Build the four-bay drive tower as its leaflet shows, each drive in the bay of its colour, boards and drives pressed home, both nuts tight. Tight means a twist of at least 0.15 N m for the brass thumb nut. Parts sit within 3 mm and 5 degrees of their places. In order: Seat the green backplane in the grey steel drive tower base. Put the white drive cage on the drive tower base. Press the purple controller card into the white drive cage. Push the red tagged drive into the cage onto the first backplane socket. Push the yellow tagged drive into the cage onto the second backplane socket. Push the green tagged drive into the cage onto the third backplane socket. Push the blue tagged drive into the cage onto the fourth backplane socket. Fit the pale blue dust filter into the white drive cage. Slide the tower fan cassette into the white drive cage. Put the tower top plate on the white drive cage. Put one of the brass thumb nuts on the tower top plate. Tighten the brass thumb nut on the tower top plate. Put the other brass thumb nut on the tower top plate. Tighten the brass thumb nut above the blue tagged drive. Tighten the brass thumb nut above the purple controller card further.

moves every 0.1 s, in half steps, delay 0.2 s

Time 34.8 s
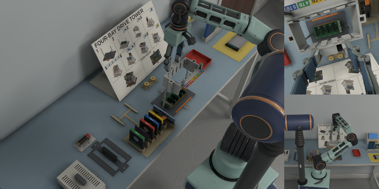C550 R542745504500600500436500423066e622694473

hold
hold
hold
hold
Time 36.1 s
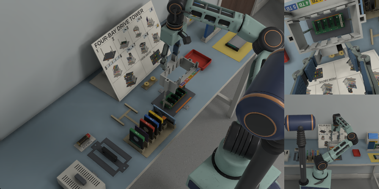C550 R539750509500600500436500423066e620696479

R501552501
R500554500
R501556501
R500552500
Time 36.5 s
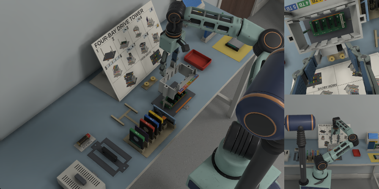C550 R539760509500600500436500423066e622700480

R501552501
R501554501
R501550501
R501546501e502522509
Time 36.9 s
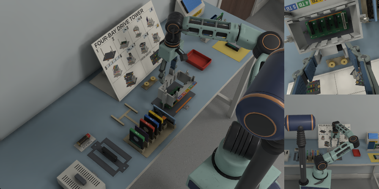C550 R538773509500600500436500423066e623704482

R501534501e501520507
R501528501e500516506
hold
hold
